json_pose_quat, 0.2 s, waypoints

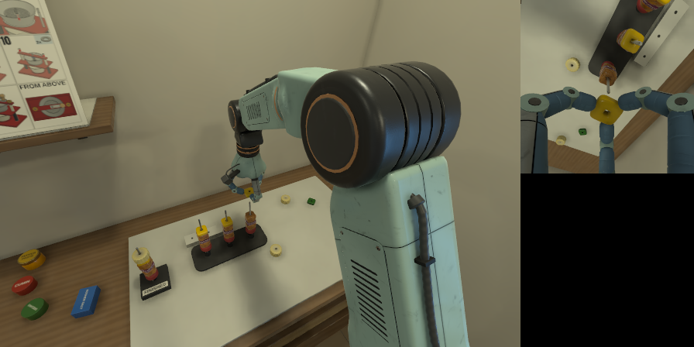R 504 -14 235, 0 1 -100, 100 0 0, 30, tips 0 -22 132, 20 11 132, -20 11 132. Base. Camera 48 172 695, 71 -35 -61, -44 -90 0
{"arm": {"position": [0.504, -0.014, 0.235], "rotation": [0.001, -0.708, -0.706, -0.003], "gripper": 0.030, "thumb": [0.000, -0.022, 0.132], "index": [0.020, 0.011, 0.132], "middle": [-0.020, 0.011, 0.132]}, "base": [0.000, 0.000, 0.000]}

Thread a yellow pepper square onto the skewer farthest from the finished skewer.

{"arm": {"position": [0.506, -0.013, 0.221], "rotation": [0.001, -0.713, -0.701, -0.003], "gripper": 0.015, "thumb": [0.000, -0.019, 0.130], "index": [0.014, 0.008, 0.129], "middle": [-0.014, 0.008, 0.129]}, "base": [-0.001, 0.000, 0.000]}
